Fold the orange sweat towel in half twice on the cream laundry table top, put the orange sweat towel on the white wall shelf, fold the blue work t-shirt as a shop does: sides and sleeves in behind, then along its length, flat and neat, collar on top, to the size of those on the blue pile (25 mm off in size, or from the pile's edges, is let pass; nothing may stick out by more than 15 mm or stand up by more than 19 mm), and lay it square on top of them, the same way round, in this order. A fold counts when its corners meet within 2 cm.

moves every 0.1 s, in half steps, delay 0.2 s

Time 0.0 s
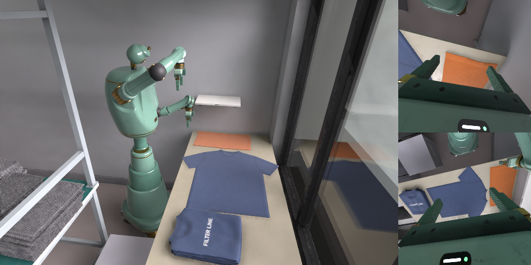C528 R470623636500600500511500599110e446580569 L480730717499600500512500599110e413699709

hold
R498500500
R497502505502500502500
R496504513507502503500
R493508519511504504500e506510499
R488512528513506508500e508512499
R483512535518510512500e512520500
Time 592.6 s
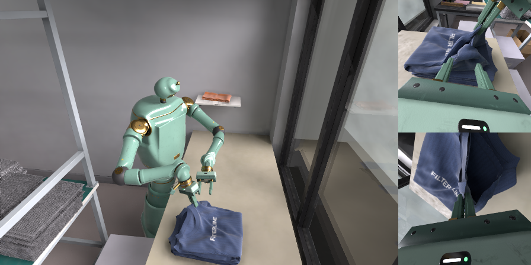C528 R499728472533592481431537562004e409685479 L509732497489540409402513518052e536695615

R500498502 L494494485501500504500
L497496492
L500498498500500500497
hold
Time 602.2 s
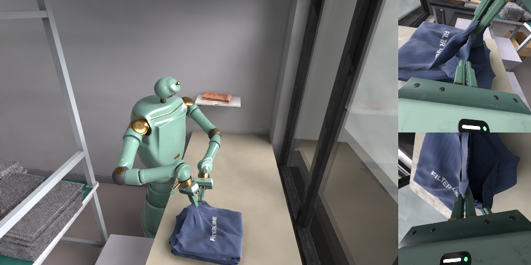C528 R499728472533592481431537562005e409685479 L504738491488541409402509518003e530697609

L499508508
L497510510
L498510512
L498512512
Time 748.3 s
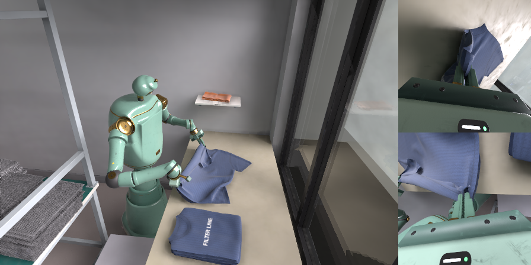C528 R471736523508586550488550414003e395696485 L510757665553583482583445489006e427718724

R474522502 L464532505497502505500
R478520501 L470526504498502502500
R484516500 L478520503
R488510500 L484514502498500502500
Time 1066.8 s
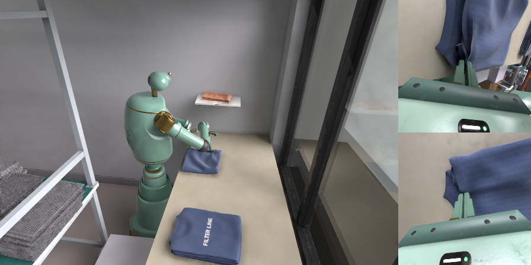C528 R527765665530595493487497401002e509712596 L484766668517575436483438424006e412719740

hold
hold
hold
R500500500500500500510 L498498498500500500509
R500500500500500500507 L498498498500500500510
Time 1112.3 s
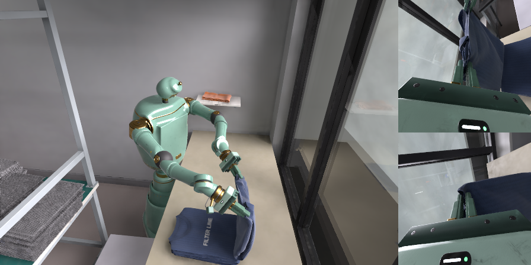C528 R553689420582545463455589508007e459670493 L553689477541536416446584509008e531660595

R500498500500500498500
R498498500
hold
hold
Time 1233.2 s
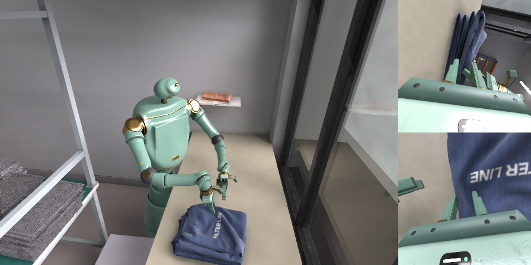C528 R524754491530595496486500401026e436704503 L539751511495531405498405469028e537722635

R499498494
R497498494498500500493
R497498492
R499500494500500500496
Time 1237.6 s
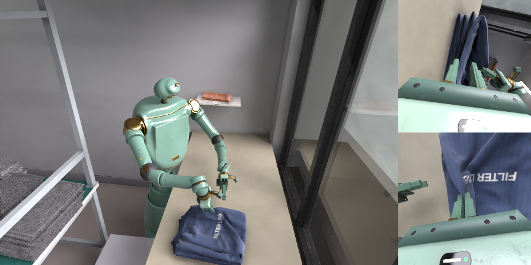C528 R521738475532593515492519402004e438693497 L539751511495531405498405469028e537722635

L496510488
L496516484
L495518480
L495516477
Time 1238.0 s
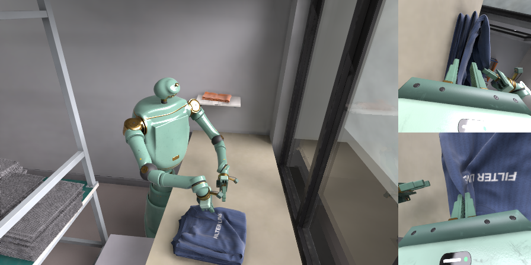C528 R521738475532593515492519402004e438693497 L539753508495531405498405469028e537722632

L496514474
L494512475
L494510475
L494506475
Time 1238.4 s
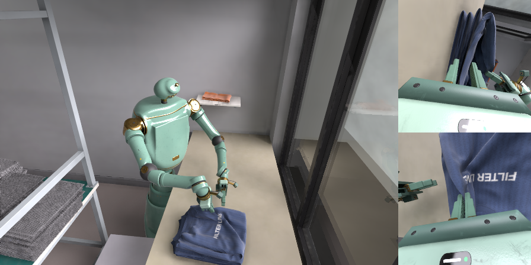C528 R521738475532593515492519402004e438693497 L538757503495530405498405470028e537719625

L496502472
L494502473
L494502475
L495500477
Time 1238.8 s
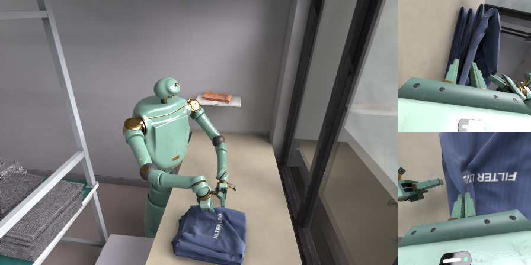C528 R521738475532593515492519402004e438693497 L536758497495530405498405470028e537715617

L497498482
L498498488
hold
L500498498
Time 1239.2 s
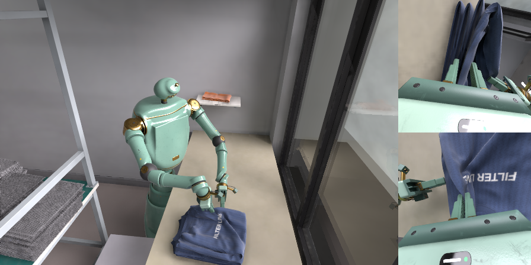C528 R521738475532593515492519402004e438693497 L535758493495531405498405469028e537712612

hold
hold
L500500500500500500491
hold
L498498502
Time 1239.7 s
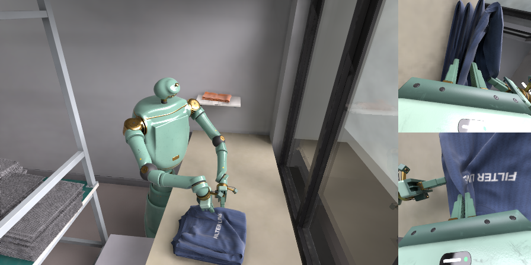C528 R521738475532593515492519402004e438693497 L536758492495531405498405469028e537711611

hold
hold
L500498500
L500498500500500500491
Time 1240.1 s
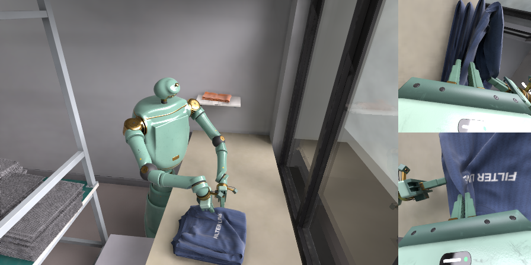C528 R521738475532593515492519402004e438693497 L535758493495531405498405469019e537712611

hold
hold
hold
L500498500500500500495
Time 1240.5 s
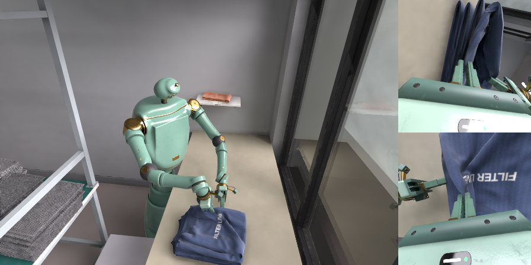C528 R521738475532593515492519402004e438693497 L535758492495531405498405469009e537712611

hold
hold
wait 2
L498500502500500500490
hold
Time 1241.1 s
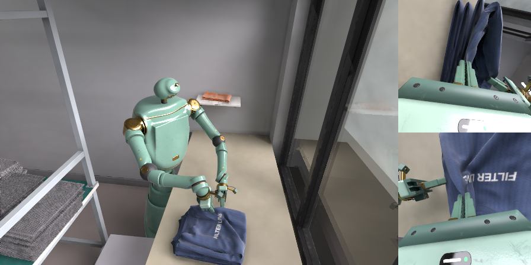C528 R521738475532593515492519402004e438693497 L536758492495531405499405470003e537711611

hold
L500500500
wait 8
L498498500502500500500
L498494500504500499500
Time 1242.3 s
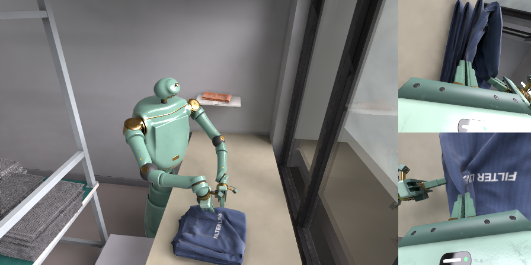C528 R521738475532593515492519402004e438693497 L535757492495530405499405470003e537712611

L496490499
L498486498504500499500e481522509
L498484498506500499500e479522507
L500482498506500499500e482516503
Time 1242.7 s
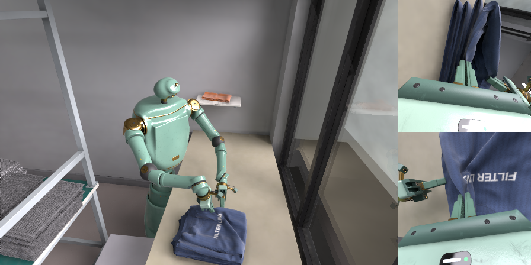C528 R521738475532593515492519402004e438693497 L535756492495532405498405468003e534715613

L501484496504500499500e488510498
L499484494504500499500
L499486490
L498486488504500499500
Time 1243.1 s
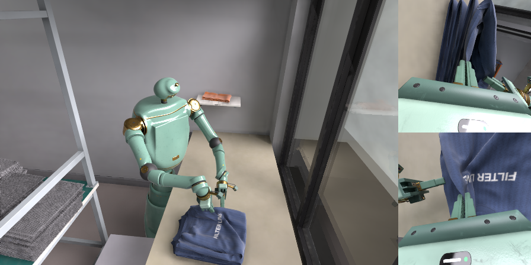C528 R521738475532593515492519402004e438693497 L535753491495536407498407464003e532718613

L498486486504500499500
L496488484
L495492482502500500500
L498492484504500499500
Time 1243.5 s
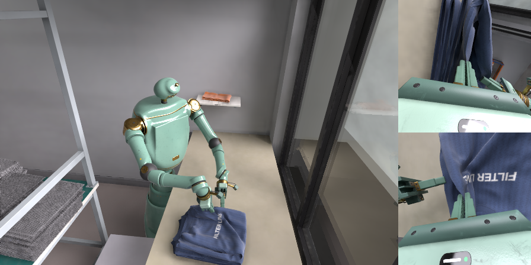C528 R521738475532593515492519402004e438693497 L535750489495539408498408462003e531716610

L498494488
L499496492
L499498496
hold
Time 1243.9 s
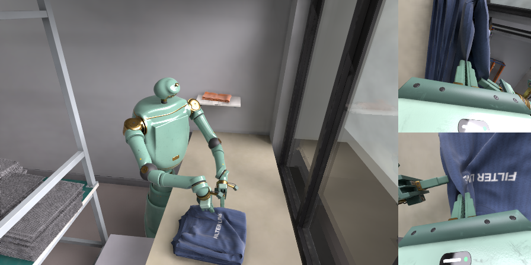C528 R521738475532593515492519402004e438693497 L534749485495540409497408460003e530714607

hold
hold
L498500498502500500500
L497500496
L499500492504500501500
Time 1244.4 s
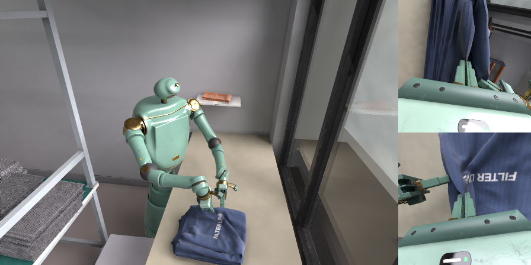C528 R521738475532593515492519402004e438693497 L534749485495540409497409460003e530714606

L498500488
L498500486504500499500
L498504486506500499500
L498504486506500499500
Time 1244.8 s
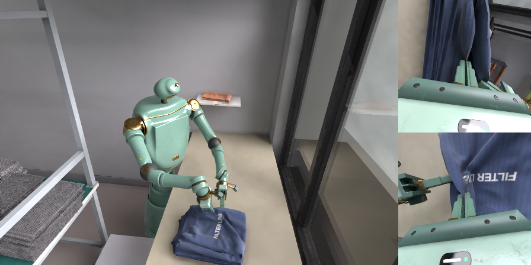C528 R521738475532593515492519402004e438693497 L534749482495543410498410457003e529712603

L498504486506498499500
L496506486506500499500
L498508486506500499500
L498510488
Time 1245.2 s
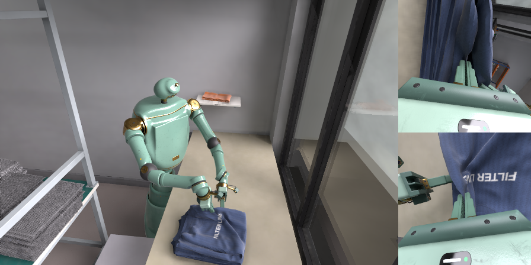C528 R521738475532593515492519402004e438693497 L533750480495546412498411454003e527709598

L499510492504500499500
L499506494504500499500
L499504496
hold
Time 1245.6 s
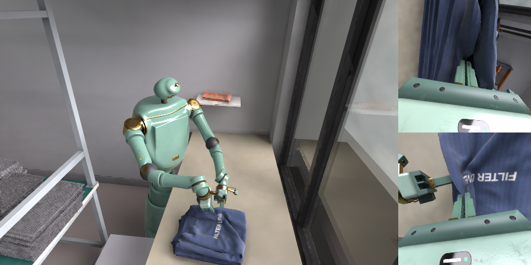C528 R521738475532593515492519402004e438693497 L533752477495549413497413451003e524706594

L500500498
hold
hold
hold
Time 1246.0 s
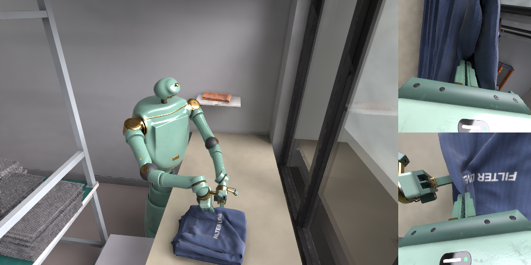C528 R521738475532593515492519402004e438693497 L533753477495550413497413450003e524706593

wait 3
L500500502500500500510
L500498502500500500508
L498496502
L498498502
L498498502
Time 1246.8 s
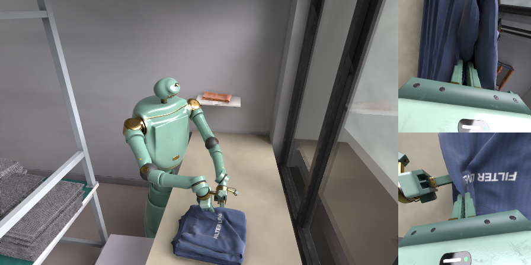C528 R521738475532593515492519402004e438693497 L533752477495550413497413450011e524706594

hold
hold
hold
hold
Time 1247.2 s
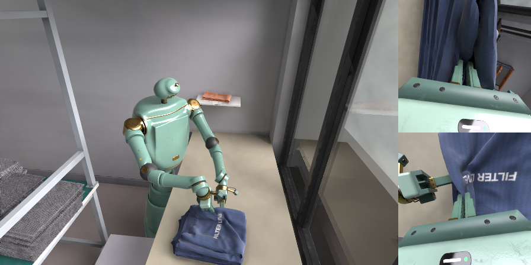C528 R521738475532593515492519402004e438693497 L533752477495550413497413450011e525706594

L501496504
L501492510
L502488516
L501484520
L501482524
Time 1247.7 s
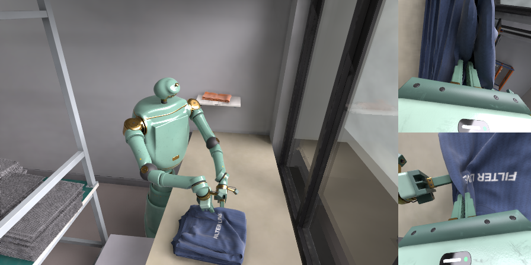C528 R521738475532593515492519402004e438693497 L534751479495550413497413450011e527708597

L502482528500500500503
L502488530498500500500
L502494530496500501503
L502498530494500501500
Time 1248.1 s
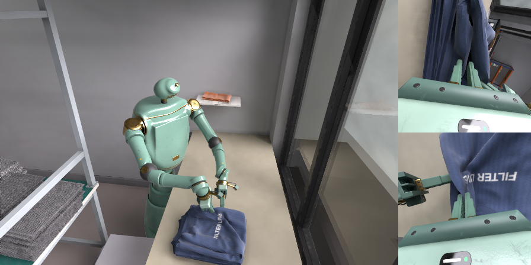C528 R521738475532593515492519402004e438693497 L534748485496549413497413451014e531712604

L504496530492502501504
L503498532492502501500
L503498532492500499503
L503498532492500499500
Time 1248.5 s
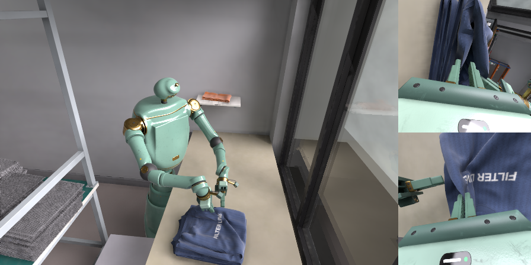C528 R521738475532593515492519402004e438693497 L535747491495545411498411455021e534715612

L503498532492500501503
L504498530492500501500
L502498526494500501500
L501498520494500501500
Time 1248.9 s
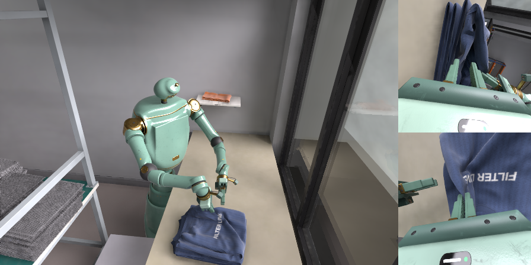C528 R521738475532593515492519402004e438693497 L536747498495540408498408460027e535719621

L502498514
L501500508
hold
hold
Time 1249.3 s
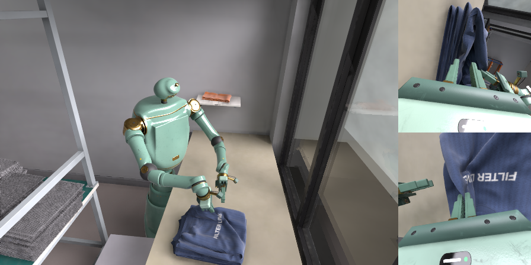C528 R521738475532593515492519402004e438693497 L537747501495538407498407462027e536720624

hold
R499500504
R499504508
R500508512498500500500
R500512514
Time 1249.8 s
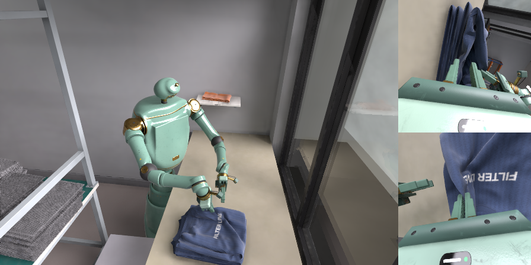C528 R521739476532593515492519402004e437693497 L537747501495538407498407462027e536720624

R498516516496500501500
R499518518496502501500
R501518518496502501500
R502520516496500501500
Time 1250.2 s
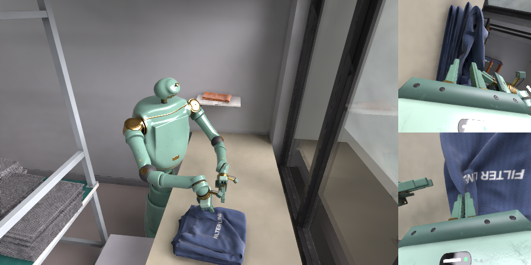C528 R521742479532594512491516402004e436696498 L537747501495538407498407462027e536720624

R502522516496500501500
R502520516494502501500
R500520514
R500518512496502501500
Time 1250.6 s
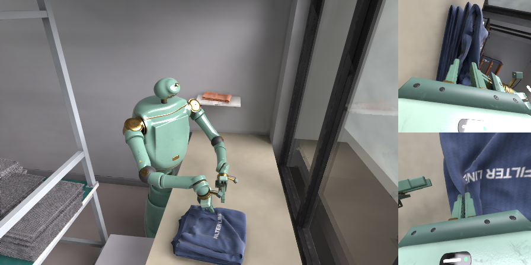C528 R521747482532595508490512401004e435699499 L537747501495538407498407462027e536720624

R501512506
R501508504498500500500
R498504502498500500500
hold
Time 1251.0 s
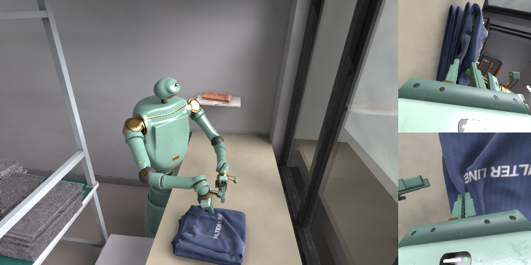C528 R522750484531595506489510401004e435701500 L537747501495538407498407462027e536720624

hold
hold
R500498502500500500510
hold
R500496500
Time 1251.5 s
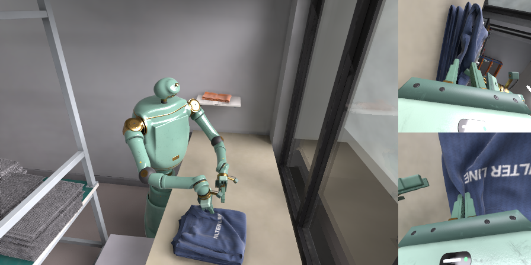C528 R521750484531595505489509401008e435701500 L537747501495538407498407462027e536720624

R500496500500500500507
R498496500
R498496502
hold
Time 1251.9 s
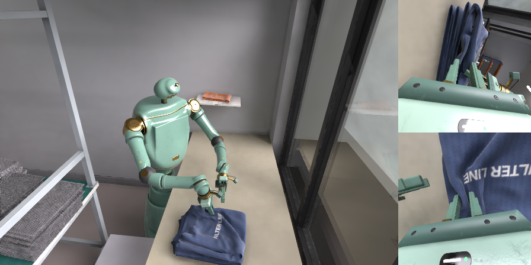C528 R522750484531595505489509401021e435701500 L537747501495538407498407462027e536720624

R500498500
hold
hold
R498488500500500500503 L495496505500500500503
R496474499500500500506 L490494512500500500504
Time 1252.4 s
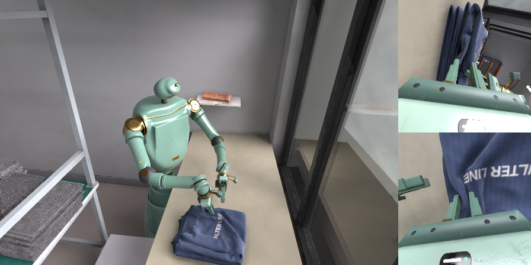C528 R522749484531595506489509401021e435700500 L537747501495538407498407462027e536720624

R493456497 L485494520500498500500
R492446497500500500505 L480492527498496500500
R489444496 L474490528498496500500
R487450494502500500500 L473490524500494500500
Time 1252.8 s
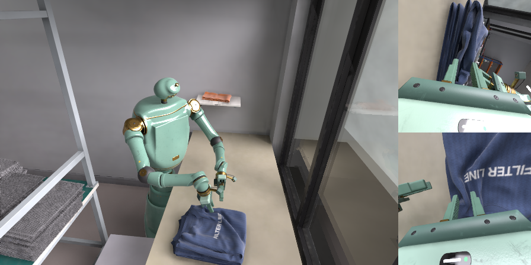C528 R520741483531595505489509401032e433697498 L534746505496537407499407463031e533724629

R485466494507508495500 L472492516500494500500
R483482492513518492500 L473494510500494498503
R483488492515522490500 L473492506498494498500
R478488491514522488503 L477492505498494500500
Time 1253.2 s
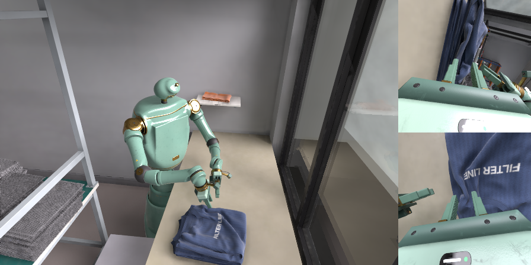C528 R517734482535593508483514403032e429695495 L528744509501537407500407463034e526729632

R477488491514522488500 L477494505500494500500
R475490492517522489500 L479494507500494500500e462518502
R472492490517522489500 L479492505498496500500e462516503
R470492488516522488500 L480494505498494500500e466514503
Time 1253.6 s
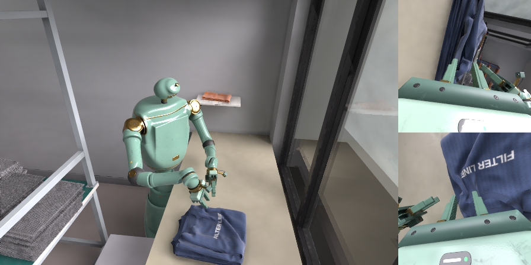C528 R513731479544589511468527409035e420697493 L523743510505537407502407463034e518733633

R468490488514522488500 L479494505500494500500e466512501
R466490489514522488503 L481496507500494500500
R466492489516522488500 L480494505500494500500
R464494487517522489500 L480496505500494500500
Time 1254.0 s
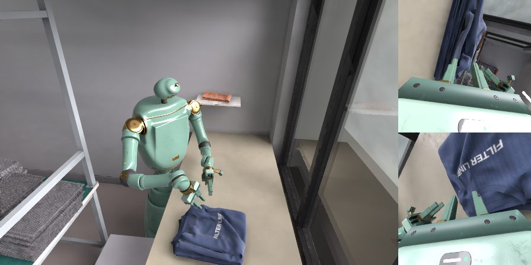C528 R506729477554583512457540419039e409700492 L519742511508536407503407464034e511736634

R464492487515522490500 L480494505498494500500
R462492489514522488500 L480496505500494498500
R462494489516522488500 L480494505500494500500
R462494489516522488503 L480494505498494500500
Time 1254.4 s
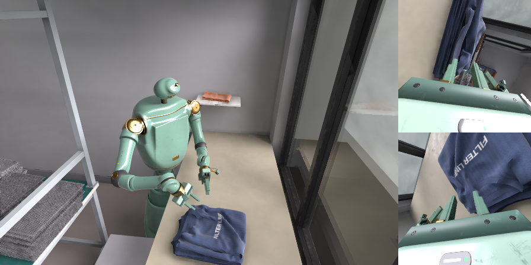C528 R498728474563577512448553433038e397701493 L515741513513536408505407464034e504738634

R462494491514522488500 L479498505500494500500
R462494491515522490500 L479496505500494500500
R463496493515522490500 L476496503498494500500
R463496493516522488500 L476498503
